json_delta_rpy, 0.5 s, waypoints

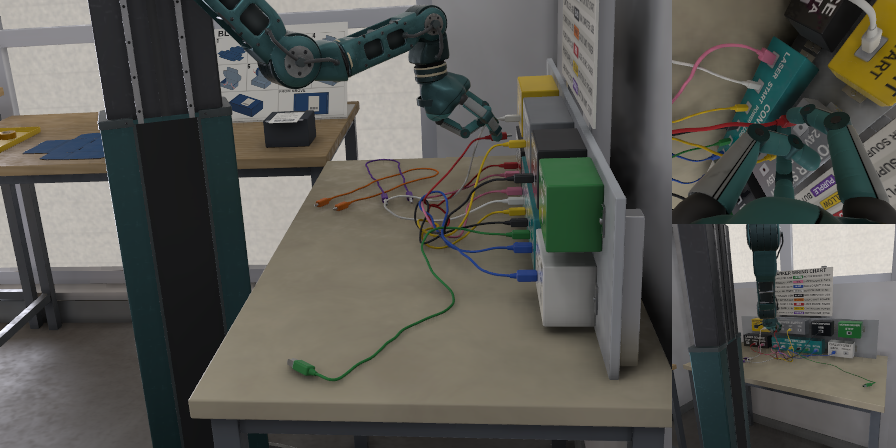R 20 580 159, 22 68 -70, 22 66 72, 21, tips 0 29 105, 11 6 149, -13 7 150. Base. Camera 1477 -35 554, -92 20 -33, 23 97 -7

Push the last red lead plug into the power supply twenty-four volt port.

{"arm": {"position": {"x": 1.8, "y": 7.0, "z": -0.3}, "rotation": {"roll": 0.0, "pitch": 0.0, "yaw": 0.3}, "grip": 0.04, "thumb": {"thumb_x": 0.0, "thumb_y": -0.1, "thumb_z": 0.1}, "index": {"index_x": -16.7, "index_y": -9.3, "index_z": -10.9}, "middle": {"middle_x": 17.8, "middle_y": -9.9, "middle_z": -11.7}}}
